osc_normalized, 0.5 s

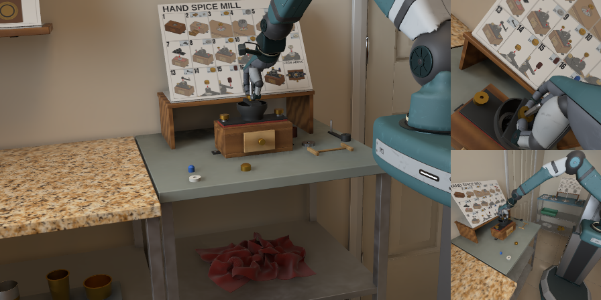R 176 -675 978, 9 0 -100, 2 -100 0, 10, tips 17 29 107, 18 63 108, 6 45 63. Base. Camera 605 750 1273, -23 -93 -28, -97 25 -5

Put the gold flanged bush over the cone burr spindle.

[-0.006, 0.016, -0.015, 0.000, 0.000, 0.000, 1.00, 0.000, 0.000, 0.000, 0.000, 0.000, 0.000, 0.000, 0.000, 0.000, 0.000, 0.000, 0.000]
